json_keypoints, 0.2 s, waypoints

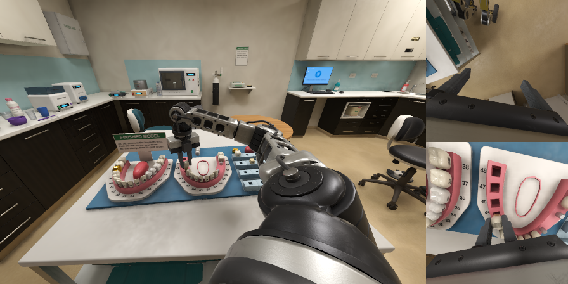R 429 -417 941, 0 0 -100, -48 -88 0, 22. L 377 298 1240, 0 0 -100, 0 100 0, 110. Base. Head -58 28. Camera 88 -77 1287, 47 -75 -47, -85 -53 0
{"right": {"points": [429.1, -417.4, 1061.4, 439.0, -398.8, 941.4, 419.0, -435.1, 941.3]}, "left": {"points": [376.8, 298.1, 1360.5, 376.8, 363.2, 1240.5, 377.0, 233.2, 1240.4]}, "base": [0.0, 0.0, 0.000], "head": [-1.014, 0.488]}

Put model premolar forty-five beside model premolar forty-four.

{"right": {"points": [429.1, -417.3, 1043.4, 433.8, -408.2, 923.5, 424.1, -425.7, 923.4]}, "left": {"points": [376.9, 298.1, 1360.6, 376.9, 363.1, 1240.6, 377.0, 233.1, 1240.6]}, "base": [-0.5, 0.0, 0.000], "head": [-1.013, 0.488]}
